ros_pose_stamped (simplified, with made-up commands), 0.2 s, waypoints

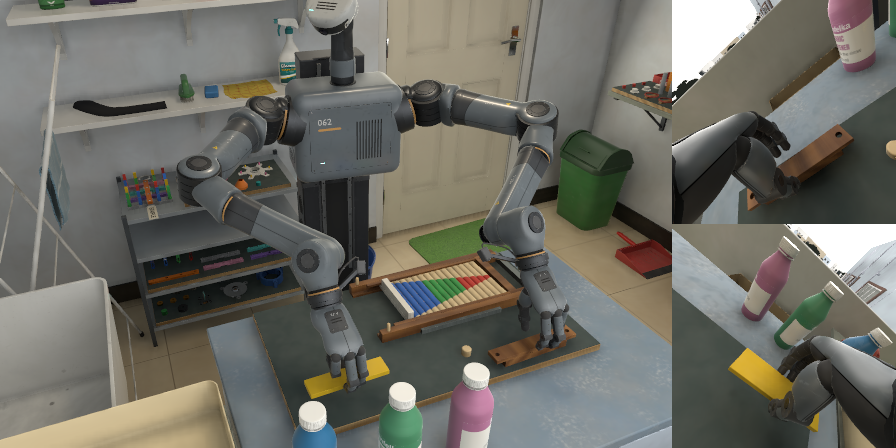R 719 -160 962, -1 -1 -100, 99 17 -1, 36, tips 17 21 124, 26 73 124, 6 73 125, -13 41 61. L 696 236 947, 0 0 -100, -99 -16 0, 40, tips 16 -19 123, 26 -75 124, 6 -75 125, -13 -41 66. Base. Camera 1466 -336 1748, -84 18 -52, 23 97 -2
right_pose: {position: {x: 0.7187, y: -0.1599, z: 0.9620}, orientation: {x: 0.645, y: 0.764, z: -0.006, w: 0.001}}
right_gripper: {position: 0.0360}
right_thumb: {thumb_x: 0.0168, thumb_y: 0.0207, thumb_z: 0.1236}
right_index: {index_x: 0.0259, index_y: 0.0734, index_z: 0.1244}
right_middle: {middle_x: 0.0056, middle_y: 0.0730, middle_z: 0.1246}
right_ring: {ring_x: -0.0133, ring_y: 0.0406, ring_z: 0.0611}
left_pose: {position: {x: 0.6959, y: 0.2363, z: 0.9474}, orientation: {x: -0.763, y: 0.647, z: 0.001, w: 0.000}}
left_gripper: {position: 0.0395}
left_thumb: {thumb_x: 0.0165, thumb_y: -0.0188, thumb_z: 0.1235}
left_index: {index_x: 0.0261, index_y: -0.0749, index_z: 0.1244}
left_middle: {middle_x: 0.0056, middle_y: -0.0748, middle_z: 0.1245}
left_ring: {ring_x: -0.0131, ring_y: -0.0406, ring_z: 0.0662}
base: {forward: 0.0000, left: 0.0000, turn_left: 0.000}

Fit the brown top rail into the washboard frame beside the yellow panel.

right_pose: {position: {x: 0.6893, y: -0.1460, z: 0.9786}, orientation: {x: 0.565, y: 0.825, z: -0.009, w: -0.005}}
right_gripper: {position: 0.0210}
right_thumb: {thumb_x: 0.0176, thumb_y: 0.0273, thumb_z: 0.1227}
right_index: {index_x: 0.0260, index_y: 0.0699, index_z: 0.1238}
right_middle: {middle_x: 0.0056, middle_y: 0.0685, middle_z: 0.1236}
right_ring: {ring_x: -0.0132, ring_y: 0.0411, ring_z: 0.0586}
left_pose: {position: {x: 0.6954, y: 0.2362, z: 0.9473}, orientation: {x: -0.762, y: 0.647, z: 0.001, w: 0.000}}
left_gripper: {position: 0.0398}
left_thumb: {thumb_x: 0.0166, thumb_y: -0.0185, thumb_z: 0.1235}
left_index: {index_x: 0.0263, index_y: -0.0755, index_z: 0.1244}
left_middle: {middle_x: 0.0056, middle_y: -0.0749, middle_z: 0.1245}
left_ring: {ring_x: -0.0132, ring_y: -0.0406, ring_z: 0.0658}
